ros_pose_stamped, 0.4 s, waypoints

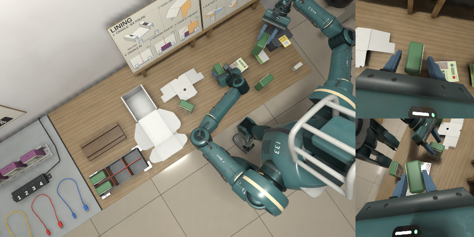R 425 -346 240, -18 66 -73, 96 26 0, 37. L 490 -151 92, 63 -25 -73, -37 -93 -1, 64. Base. Camera 370 310 1267, 10 -11 -99, -74 -67 0
right_pose: {position: {x: 0.4245, y: -0.3455, z: 0.2402}, orientation: {x: -0.564, y: -0.739, z: -0.225, w: 0.293}}
right_gripper: {position: 0.0371}
left_pose: {position: {x: 0.4896, y: -0.1506, z: 0.0918}, orientation: {x: 0.913, y: -0.178, z: 0.360, w: 0.067}}
left_gripper: {position: 0.0642}
base: {forward: 0.0000, left: 0.0000, turn_left: 0.000}

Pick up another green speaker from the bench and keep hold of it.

right_pose: {position: {x: 0.4237, y: -0.3456, z: 0.2414}, orientation: {x: -0.565, y: -0.739, z: -0.222, w: 0.293}}
right_gripper: {position: 0.0004}
left_pose: {position: {x: 0.4898, y: -0.1502, z: 0.0924}, orientation: {x: 0.915, y: -0.173, z: 0.360, w: 0.064}}
left_gripper: {position: 0.0242}
base: {forward: 0.0002, left: -0.0001, turn_left: 0.000}
